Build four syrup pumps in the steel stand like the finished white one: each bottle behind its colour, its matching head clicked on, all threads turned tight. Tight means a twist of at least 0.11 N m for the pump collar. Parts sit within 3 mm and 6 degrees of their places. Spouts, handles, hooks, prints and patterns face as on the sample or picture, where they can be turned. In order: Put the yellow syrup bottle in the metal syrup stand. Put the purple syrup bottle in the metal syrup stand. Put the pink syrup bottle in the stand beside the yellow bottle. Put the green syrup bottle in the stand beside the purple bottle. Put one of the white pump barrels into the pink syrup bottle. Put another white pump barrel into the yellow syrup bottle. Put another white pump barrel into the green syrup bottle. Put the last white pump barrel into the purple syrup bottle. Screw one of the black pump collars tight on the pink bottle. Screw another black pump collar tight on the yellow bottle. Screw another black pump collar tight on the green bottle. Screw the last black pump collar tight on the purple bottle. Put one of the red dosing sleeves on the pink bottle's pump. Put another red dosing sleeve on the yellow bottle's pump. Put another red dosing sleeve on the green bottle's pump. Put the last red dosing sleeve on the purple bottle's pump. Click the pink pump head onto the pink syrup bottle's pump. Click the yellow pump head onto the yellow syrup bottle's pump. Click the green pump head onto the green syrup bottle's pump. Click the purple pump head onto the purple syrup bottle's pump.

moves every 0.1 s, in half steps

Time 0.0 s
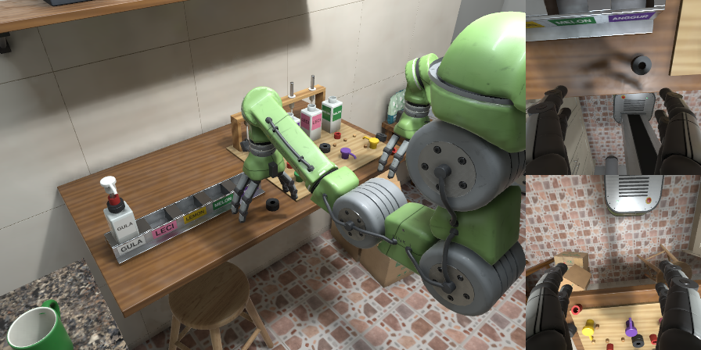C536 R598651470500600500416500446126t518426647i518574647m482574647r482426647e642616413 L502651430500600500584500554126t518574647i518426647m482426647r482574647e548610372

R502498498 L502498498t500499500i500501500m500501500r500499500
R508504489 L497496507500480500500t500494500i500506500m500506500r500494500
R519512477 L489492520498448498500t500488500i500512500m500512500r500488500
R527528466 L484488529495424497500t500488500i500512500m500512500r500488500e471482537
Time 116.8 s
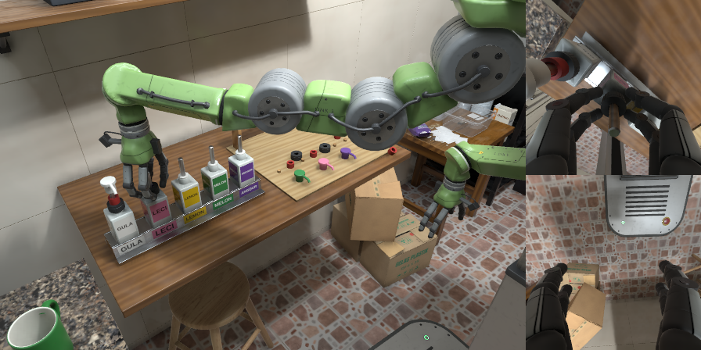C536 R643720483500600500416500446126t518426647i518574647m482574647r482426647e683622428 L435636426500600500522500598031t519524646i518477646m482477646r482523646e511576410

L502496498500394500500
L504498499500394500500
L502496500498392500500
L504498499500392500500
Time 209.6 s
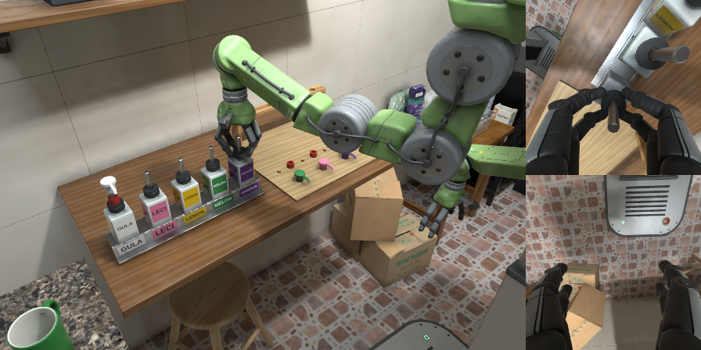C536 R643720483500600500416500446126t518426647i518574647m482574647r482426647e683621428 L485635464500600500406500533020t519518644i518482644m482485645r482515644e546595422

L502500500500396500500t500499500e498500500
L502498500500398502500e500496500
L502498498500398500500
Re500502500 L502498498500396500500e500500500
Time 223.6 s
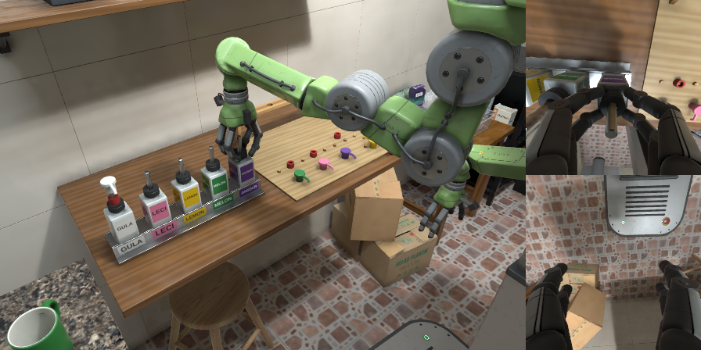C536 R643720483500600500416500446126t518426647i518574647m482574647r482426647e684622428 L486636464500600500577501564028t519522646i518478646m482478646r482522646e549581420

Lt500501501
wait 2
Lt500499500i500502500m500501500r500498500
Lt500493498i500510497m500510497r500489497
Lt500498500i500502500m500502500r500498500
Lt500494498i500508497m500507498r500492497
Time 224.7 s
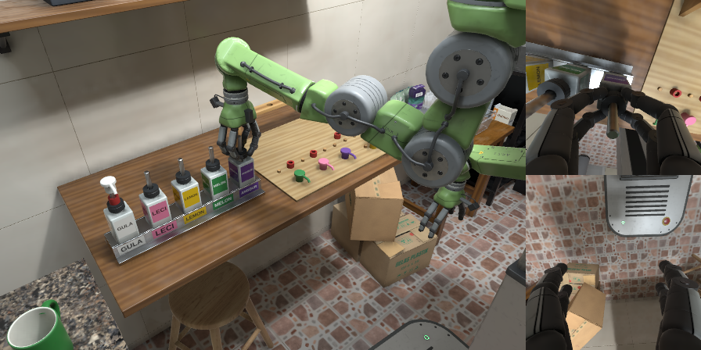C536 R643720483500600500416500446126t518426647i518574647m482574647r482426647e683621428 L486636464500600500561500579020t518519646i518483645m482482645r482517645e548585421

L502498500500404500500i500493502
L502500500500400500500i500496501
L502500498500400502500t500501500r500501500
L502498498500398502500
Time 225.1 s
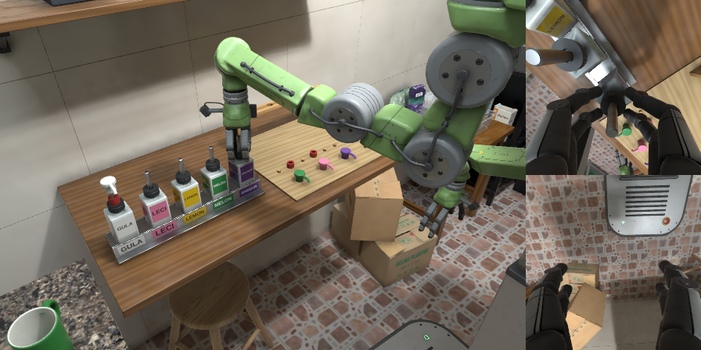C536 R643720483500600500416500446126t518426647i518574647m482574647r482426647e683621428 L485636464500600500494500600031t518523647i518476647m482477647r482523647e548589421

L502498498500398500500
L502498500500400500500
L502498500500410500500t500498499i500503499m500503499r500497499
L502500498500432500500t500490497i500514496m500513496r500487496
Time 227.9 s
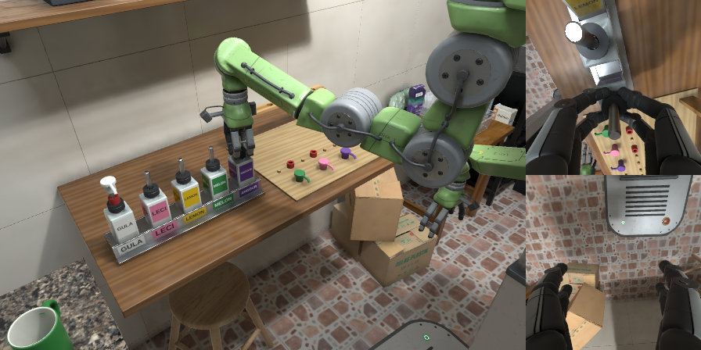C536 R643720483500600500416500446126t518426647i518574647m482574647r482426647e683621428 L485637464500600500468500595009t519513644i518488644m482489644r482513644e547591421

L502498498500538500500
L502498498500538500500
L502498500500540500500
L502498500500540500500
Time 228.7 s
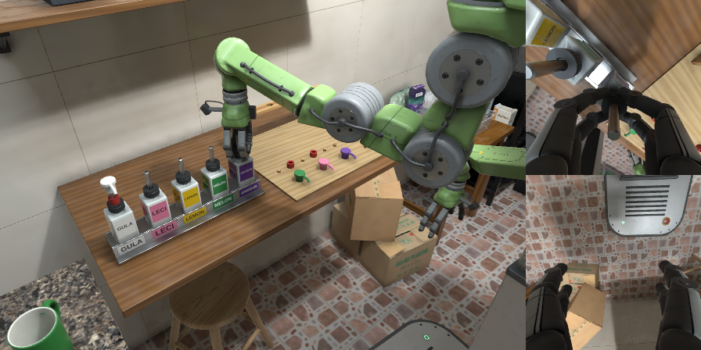C536 R643720483500600500416500446126t518426647i518574647m482574647r482426647e683621428 L485636464500600500518500598009t519513644i518488644m482489644r482513644e548588421

hold
hold
L504498497500516500500
L504498497500532500500
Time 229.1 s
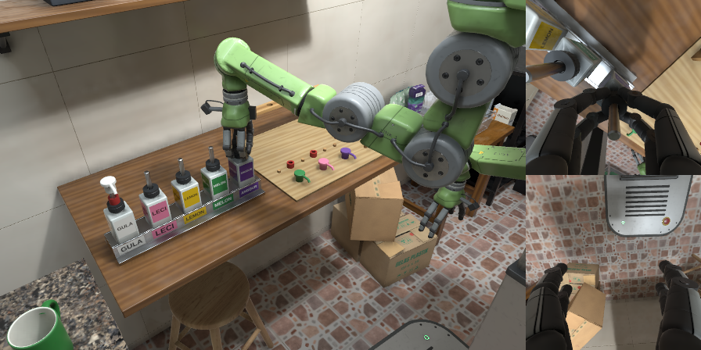C536 R643720483500600500416500446126t518426647i518574647m482574647r482426647e683621428 L485637464500600500525500597009t519513644i518488644m482489644r482513644e548588421

L502498500500538500500
Re500498500 L502498500500538500500e498506502
L502498500500540500500
L502498500500538500500
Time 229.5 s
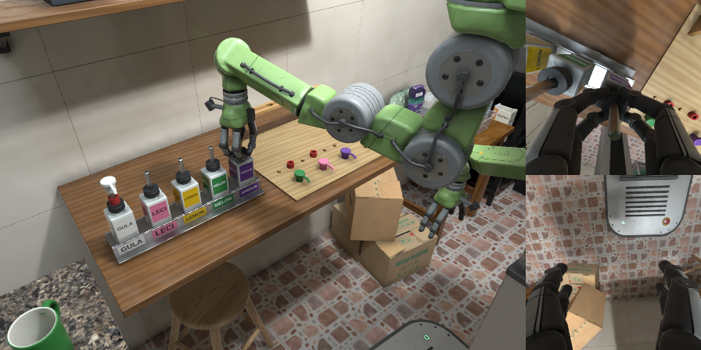C536 R643720483500600500416500446126t518426647i518574647m482574647r482426647e683621428 L485637464500600500551500586009t520513644i518488644m482490644r482513644e548588421

L502498500500530500500
L502498500500520500500
L502498500500516500500
L502496500500516500500
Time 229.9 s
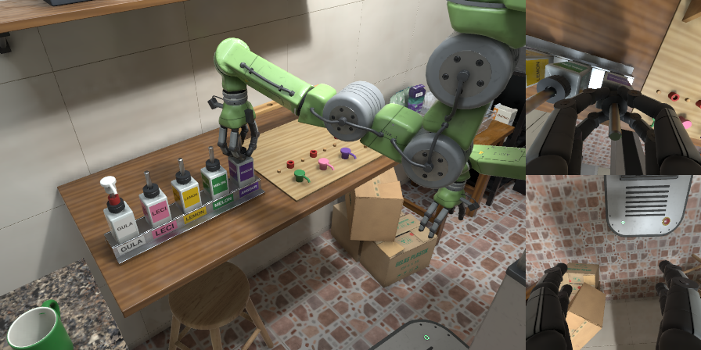C536 R643720483500600500416500446126t518426647i518574647m482574647r482426647e683621428 L485637464500600500561500579009t521512644i518487644m482491643r482513644e548587421

L502496500500516500500
L502498500500516502500
L502498500500498500500
hold
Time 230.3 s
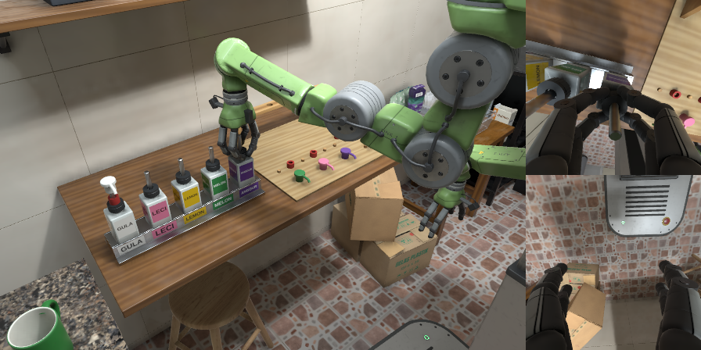C536 R643720483500600500416500446126t518426647i518574647m482574647r482426647e683621428 L485637464500600500563500578008t521512644i518488644m482491644r482513644e548587421

L502498500
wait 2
Lt498486493i500525487m500521488
Lt499492496i500516493m500512494r500484493
Lt499503500i500500499m500497500r500499499
Lt499510502i500490502m500486503r500509502
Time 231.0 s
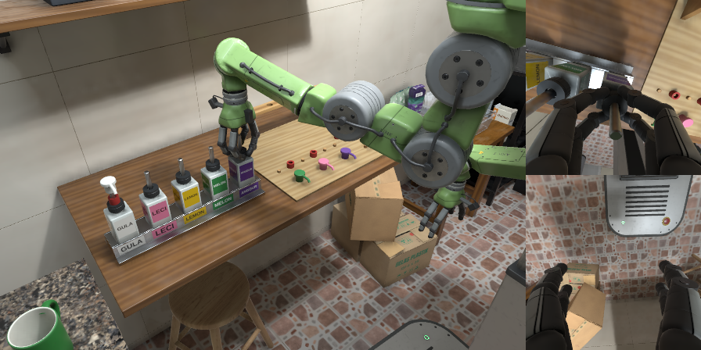C536 R643720483500600500416500446126t518426647i518574647m482574647r482426647e683621428 L485637464500600500563500577010t521513644i518487645m482490644r482514644e548587421

Lt498511502i500489502m500485503r500511502
Lt498511502i500489502m500484503r500511502
Lt498504501i500495501m500493501r500506501
Li500499500m500499500r500501500
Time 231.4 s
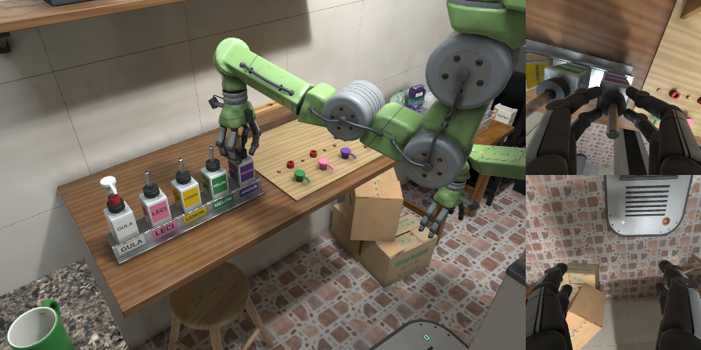C536 R643720483500600500416500446126t518426647i518574647m482574647r482426647e683621428 L485637464500600500564500577033t519525646i518475647m482475647r482525646e548587421

Lt499499500r500499500
Lt500499500
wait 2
L502478498
L502456498e496486503
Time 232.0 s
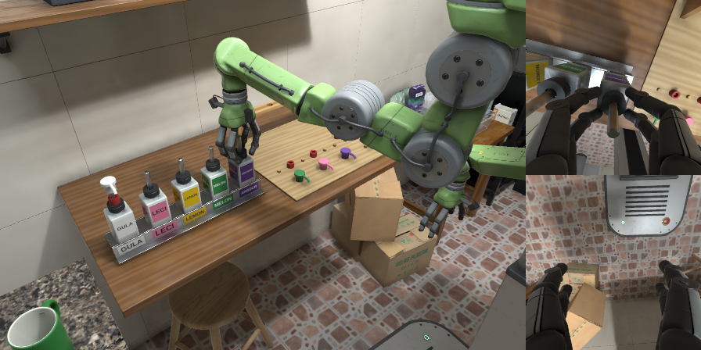C536 R643720483500600500416500446126t518426647i518574647m482574647r482426647e683621428 L485635464500600500564500577032t518524646i518476646m482476647r482524646e548586421

L504438499e493480505
L504432499500496500500t500501500i500499500m500499500r500501500e489476508
L505426503498478498500e488464512
Re498498502 L509430507497458494500e486460516
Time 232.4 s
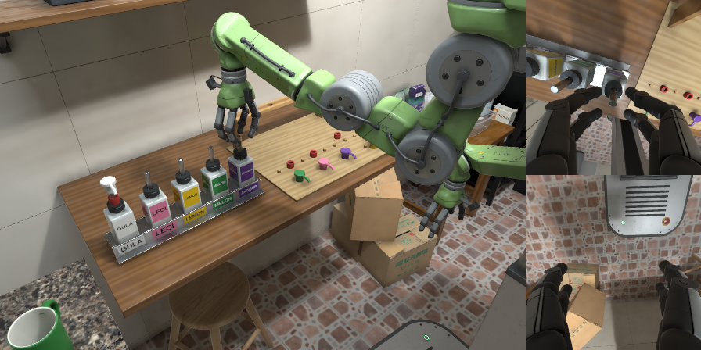C536 R643720483500600500416500446126t518426647i518574647m482574647r482426647e683621428 L486621464501600500559500581033t518524646i518475646m482475647r482524646e546581422

L521450519497446492500r500501500
L530478528497440490500
L537500535497428490500
L542516538498418488500
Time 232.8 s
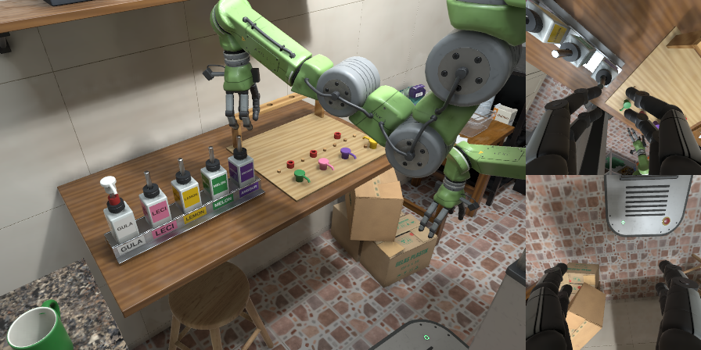C536 R643720483500600500416500446126t518426647i518574647m482574647r482426647e683621428 L491615470507600499517500598033t518525646i518475646m482475647r482525646e545576426

L542526536500412488500
L539530531502412488500
L537530529504410487500e513542494
Re502504498 L536532527506410487500e519548489
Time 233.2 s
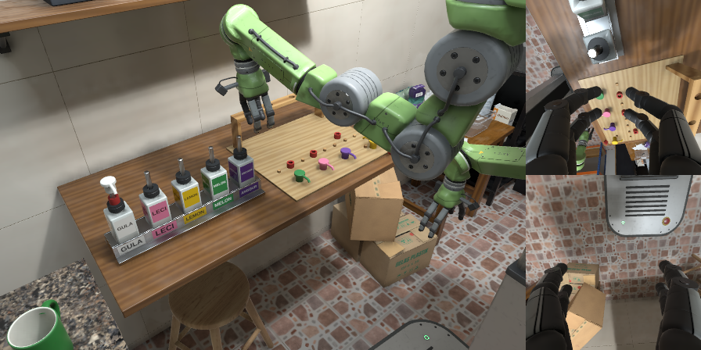C536 R643720483500600500416500446126t518426647i518574647m482574647r482426647e683621428 L499622478514599507455500589033t518525646i518475646m482475647r482525646e547583426

L534532527508410489500
Re498498502 L532532528511412492500e530566482
L534534525511410494500
L534536527513410494500
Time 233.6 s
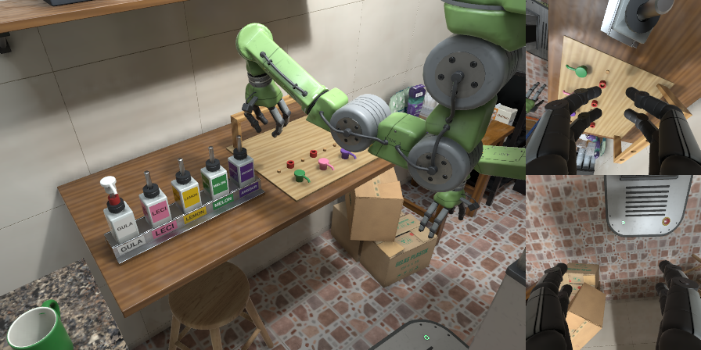C536 R643720483500600500416500446126t518426647i518574647m482574647r482426647e683621428 L506629484510597523410499543033t518525646i518475646m482475647r482525646e554597423

L536540525514410496500
L534542527514410498500
L534544527514410500500
L534550527512410502500
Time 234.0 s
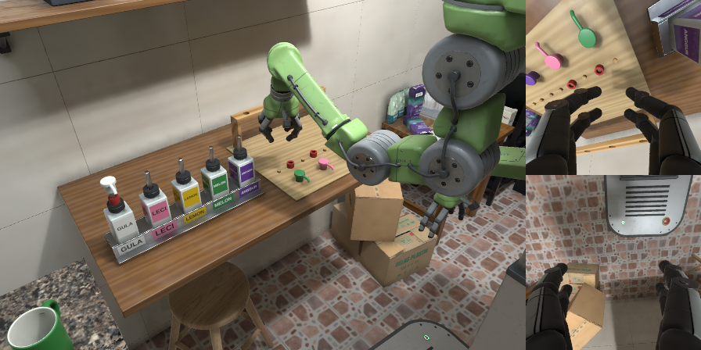C536 R643720483500600500416500446126t518426647i518574647m482574647r482426647e683621428 L513638490492594534402499479034t518525646i518475646m482475647r482525646e563616419

L532560526513412504500
L528566522511418506500
L518558514509446505500
L509544505504474501500
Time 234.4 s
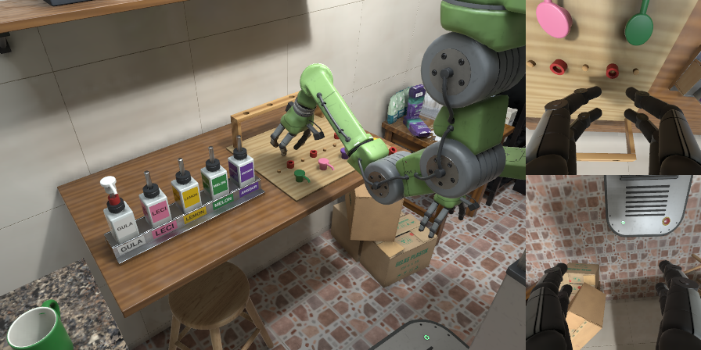C536 R643720483500600500416500446126t518426647i518574647m482574647r482426647e683621428 L518651495471591530427499432034t518525646i518475646m482475647r482525646e573626416

L502524500
hold
hold
L502498498
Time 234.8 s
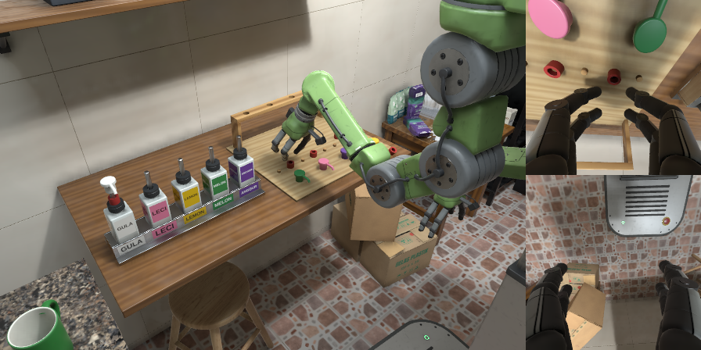C536 R643720483500600500416500446126t518426647i518574647m482574647r482426647e683621428 L518655495470591530430500429034t518525646i518475646m482475647r482525646e573627416

Re497490505 L502502498e503488493
L502516498e506492489
L502532498e506504487
Re502502498 L502538498e507516491
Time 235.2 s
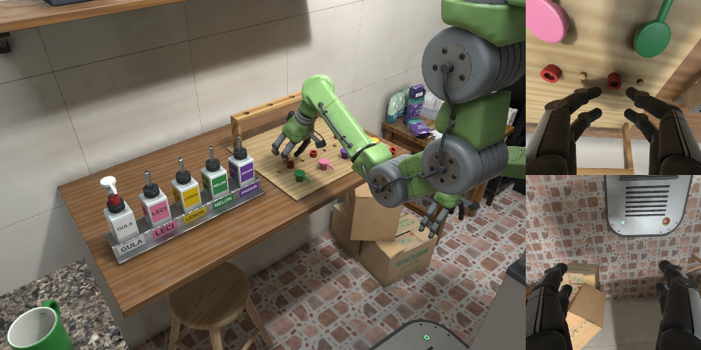C536 R643720483500600500416500446126t518426647i518574647m482574647r482426647e683620428 L518657495470591529429500429034t518525646i518475646m482475647r482525646e574626414

L502528500502498502500
L502516498
L502504498500500500500
hold
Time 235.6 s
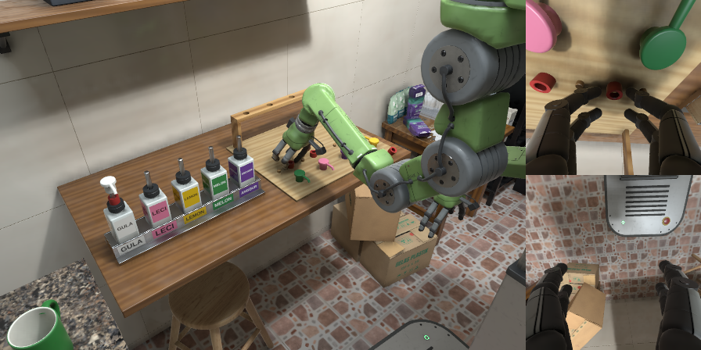C536 R643720483500600500416500446126t518426647i518574647m482574647r482426647e683620428 L518662495469590530430500429033t518525646i518475646m482475647r482525646e575628413

Lt500497500i500502500m500503500r500497500
Lt500492500i500508500m500508500r500492500
Lt500488500i500512500m500512500r500488500
Lt500495500i500506500m500505500r500495500
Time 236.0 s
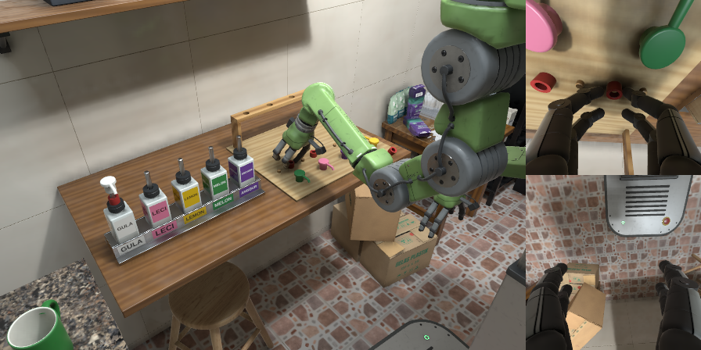C536 R643720483500600500416500446126t518426647i518574647m482574647r482426647e683620428 L518662495469590530430500429021t518518647i518481647m482481647r482519647e575627413

Lt500496499i500506498m500507498r500494498
Lt500491496i500513495m500512495r500489495
Lt500486493i500520491m500519491r500481491
Lr500485493
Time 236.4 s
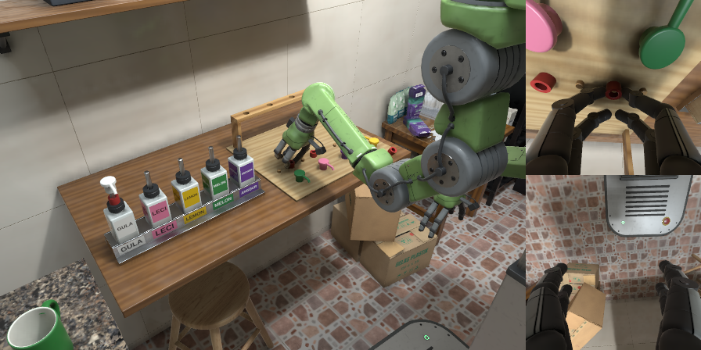C536 R643720483500600500416500446126t518426647i518574647m482574647r482426647e683620428 L518662495469590530430500429017t518516646i518483646m482490644r482510644e575627413

L502496498t500484494i500521491m500511495r500489495
L502480498t500485494r500490496
L499458496500498500500
L492440485500494500500
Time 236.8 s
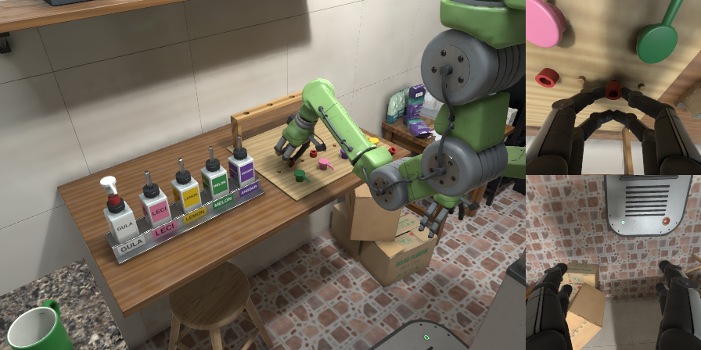C536 R643720483500600500416500446126t518426647i518574647m482574647r482426647e683620428 L518658495469590530430500428016t518516646i518484646m482495642r482506642e574626414

L484432470500492500500
L473426451500488500500
L467424438500484500500
L462424431500482500500
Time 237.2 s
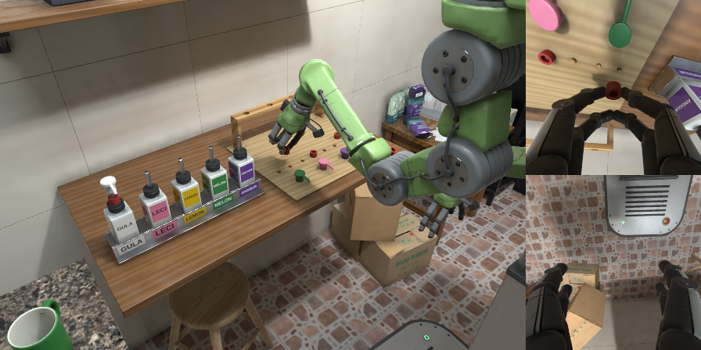C536 R643720483500600500416500446126t518426647i518574647m482574647r482426647e683620428 L512643486467590527436500423016t518516646i518484646m482494642r482506642e572623413

L459428427500480500500
L457430425500480500500
L455434424498478500500
L452436422498476500500
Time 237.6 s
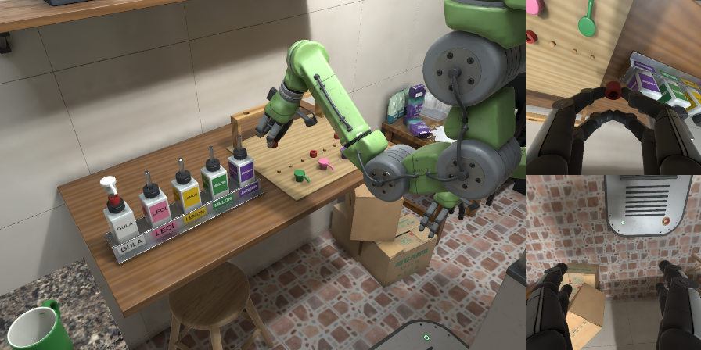C536 R643720483500600500416500446126t518426647i518574647m482574647r482426647e683620428 L503628471463590523448501414016t518516646i518484646m482494642r482506642e569617411

L448438423498476500500
L445442427498476498500
L439446430498476500500
L434454433500476500500
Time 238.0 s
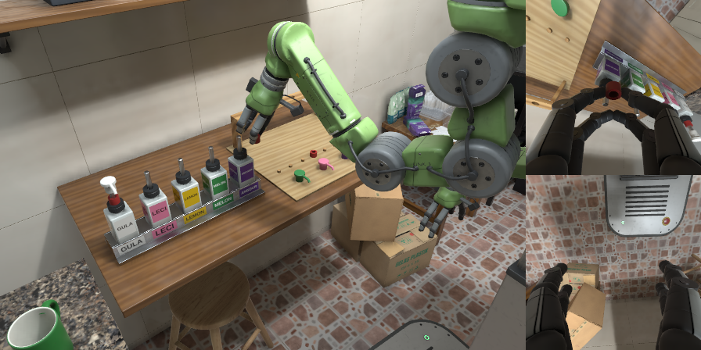C536 R643720483500600500416500446126t518426647i518574647m482574647r482426647e683620428 L491616455461591516464500407016t518516646i518484646m482494642r482506642e563610411

L430460437500476500500
L429466442498478500500
L426474448498480502500
L420480453500480502500
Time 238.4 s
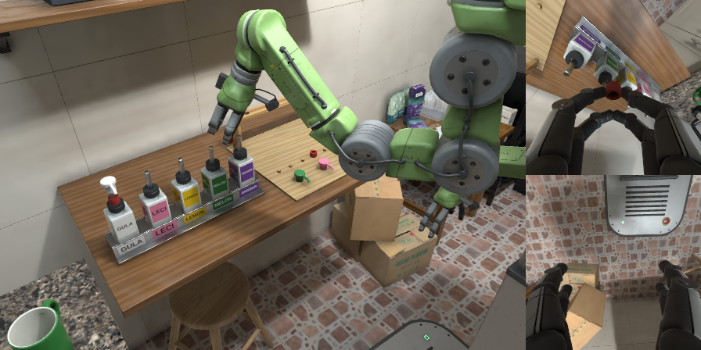C536 R643720483500600500416500446126t518426647i518574647m482574647r482426647e683620428 L476609442459591509479500402016t518516646i518484646m482494642r482506642e553603411

L413486456500478502500
L405492457500478502500
L401500460500480502500
L399506462500482502500e435476499
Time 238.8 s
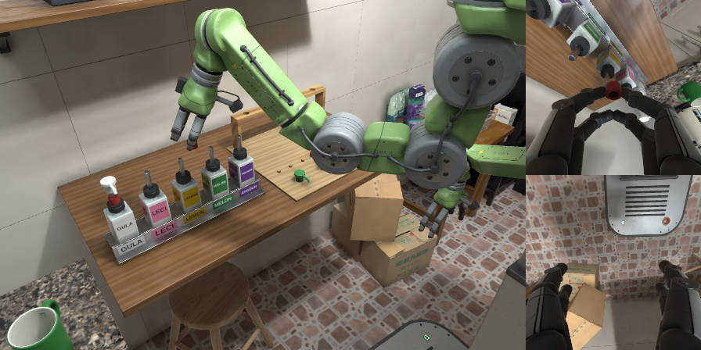C536 R643720483500600500416500446126t518426647i518574647m482574647r482426647e683620428 L456608433458591503494501400016t518516646i518484646m482494642r482506642e539599411

Re498496502 L400512464500484502500e437476497
L411518469500486502500
L428524474500488502500
L451528483
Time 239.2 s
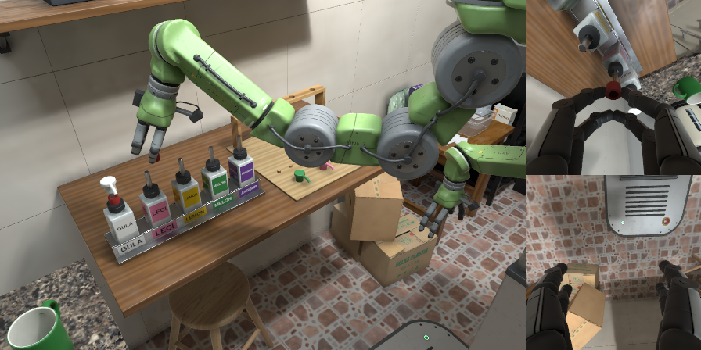C536 R643720483500600500416500446126t518426647i518574647m482574647r482426647e683620429 L436612426459591498505500400016t518516646i518484646m482494642r482506642e526594410

L475530492501498504500
L494520499
L502504502
hold
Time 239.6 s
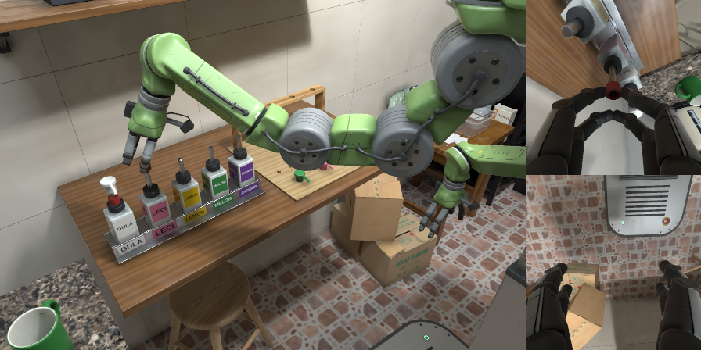C536 R643720483500600500416500446126t518426647i518574647m482574647r482426647e683620429 L432616425458591498506500400016t518516646i518484646m482494642r482506642e525596410

hold
L501502504498500498500
L497504507494500499500
hold
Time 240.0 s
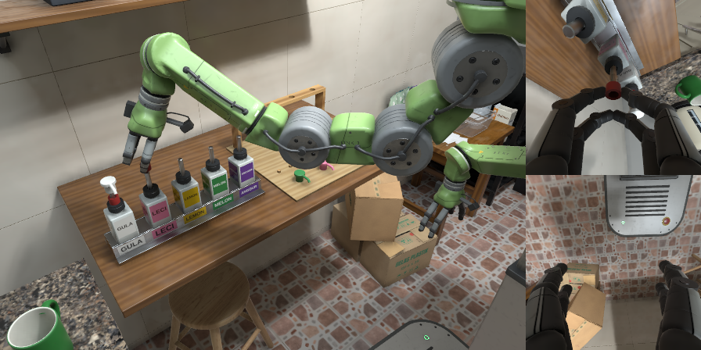C536 R643720483500600500416500446126t518426647i518574647m482574647r482426647e683620429 L432617425459591497506499400016t518516646i518484646m482494642r482506642e524595411

L502500502
L504506499
L504518497
L504528497
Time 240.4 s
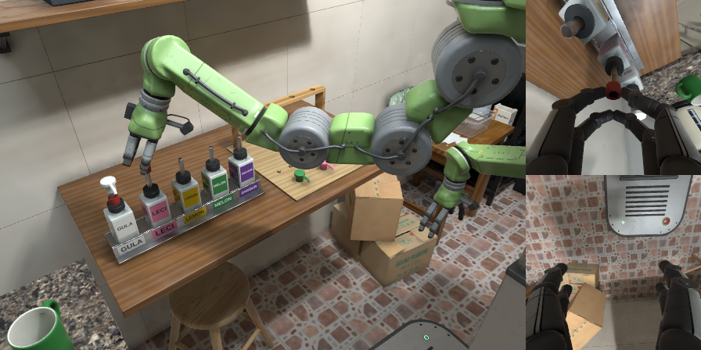C536 R643720483500600500416500446126t518426647i518574647m482574647r482426647e683620429 L432619426458591495506498400016t518516646i518484646m482494642r482506642e525596411

L504532499
L502532500500500500500
L502532500
L502528500
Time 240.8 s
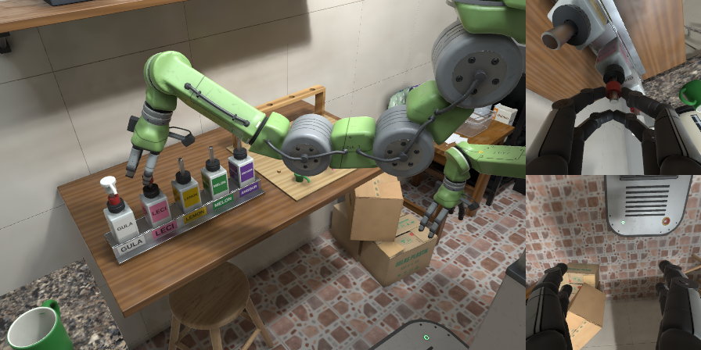C536 R643720483500600500416500446126t518426647i518574647m482574647r482426647e683620429 L432626426459591495506498400016t518516646i518484646m482494642r482506642e526600411

L504520499
L504510499
L504502499t500488496i500515495m500508497r500493497
Lt500496499i500505499m500503499r500497499
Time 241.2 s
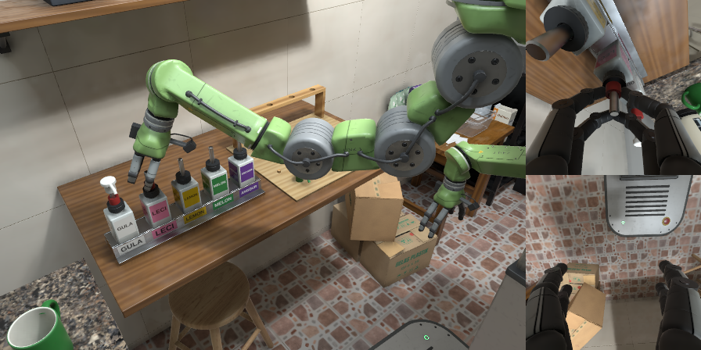C536 R643720483500600500416500446126t518426647i518574647m482574647r482426647e683620429 L432629426459591495506498400016t518516646i518484646m482494642r482506642e527602410

Lt500501500i500499500m500499500r500501500
Lt500501500m500499500r500501500
Lt500502500i500499500m500498500r500502500
Lt500502500i500498500m500498500r500502500
Lt500505500i500495500m500492501r500508501
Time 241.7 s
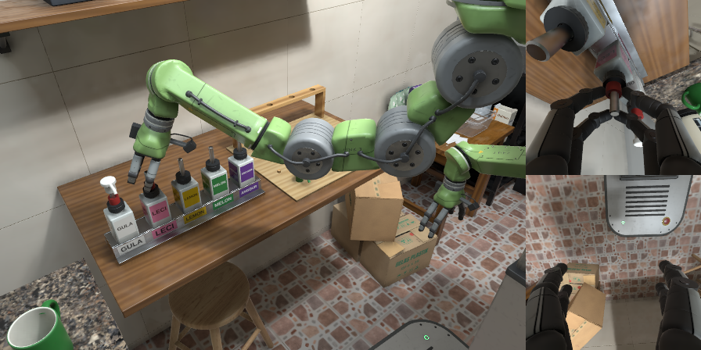C536 R643720483500600500416500446126t518426647i518574647m482574647r482426647e683620429 L432629426459591495506498400020t518518647i518482646m482492643r482508643e527602410

Lt500505499i500494500m500489502r500511502
Lt500503500i500497500m500489503r500511503
Lm500491502r500508502
Lr500505502
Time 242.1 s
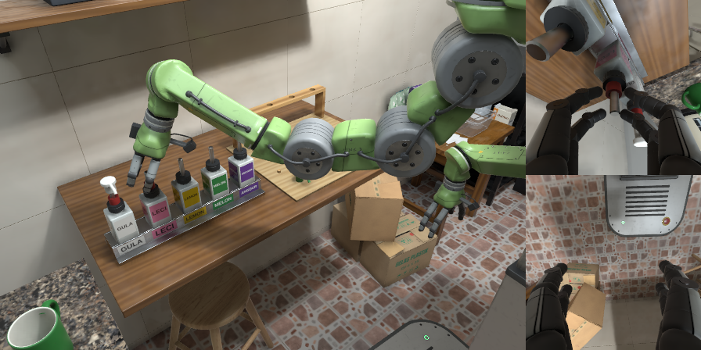C536 R643720483500600500416500446126t518426647i518574647m482574647r482426647e683620429 L432629426459591495506498400030t518523646i518477646m482482645r482518645e527602410

Lm500497501r500503501
Lm500498501r500502501
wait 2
L508478499t500502500i500498500m500498500r500503500
L512458500
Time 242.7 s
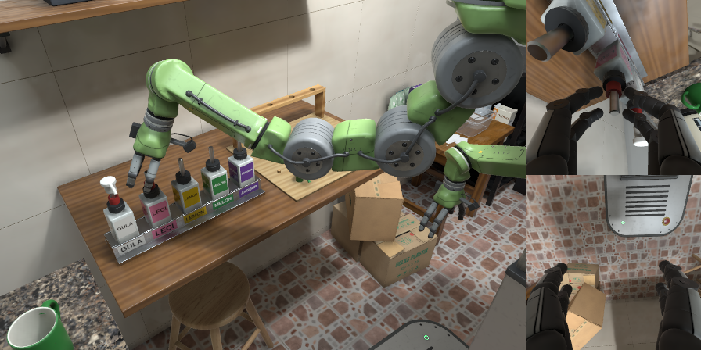C536 R643720483500600500416500446126t518426647i518574647m482574647r482426647e683620429 L432628426459591495506498400030t518523647i518477646m482477647r482523647e527601410

L523442505500504500500m500498500
L532440512500508500500
L543444518500510500500
L552452525500510500500
